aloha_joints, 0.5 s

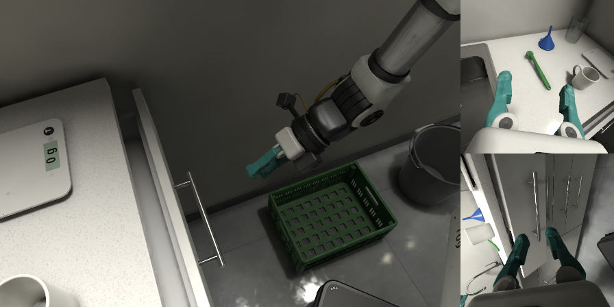R joints 29 34 15 134 -67 -39 -92, 446 -142 894, 58 53 -62, -30 -57 -77, 25. L joints 122 92 120 142 71 -58 37, 393 378 1150, 88 22 -41, 20 -97 -11, 72. Torso joints 655. Camera 354 131 1408, 25 -47 -85, -91 -41 -5
[2.123, 1.605, 2.095, 2.483, 1.243, -1.004, 0.650, 1.00, 0.499, 0.601, 0.259, 2.334, -1.167, -0.673, -1.614, 0.35, 0.655]

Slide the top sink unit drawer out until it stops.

[2.122, 1.604, 2.096, 2.482, 1.245, -1.004, 0.649, 1.00, 0.433, 0.777, 0.342, 2.178, -1.061, -0.559, -1.484, 0.35, 0.655]
